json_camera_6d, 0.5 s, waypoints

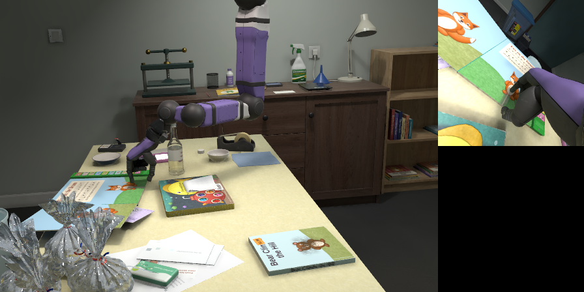R -249 104 1452, 9 95 30, -100 10 0, 18, tips 15 25 121, 15 80 123, 6 36 87, -9 32 78, -18 33 69. Base. Camera 541, -4 -96 -28
{"arm": {"position": [-0.249, 0.104, 1.452], "rotation": [0.025, 0.302, -0.953, -0.995, 0.097, 0.004], "gripper": 0.018, "thumb": [0.015, 0.025, 0.121], "index": [0.015, 0.080, 0.123], "middle": [0.006, 0.036, 0.087], "ring": [-0.009, 0.032, 0.078], "little": [-0.018, 0.033, 0.069]}, "base": [0.000, 0.000, 0.000]}

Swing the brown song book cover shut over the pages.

{"arm": {"position": [-0.253, 0.086, 1.412], "rotation": [0.315, 0.436, -0.843, -0.948, 0.115, -0.295], "gripper": 0.028, "thumb": [0.015, 0.015, 0.121], "index": [0.015, 0.080, 0.123], "middle": [0.006, 0.036, 0.086], "ring": [-0.009, 0.032, 0.077], "little": [-0.018, 0.032, 0.070]}, "base": [0.000, 0.000, 0.000]}
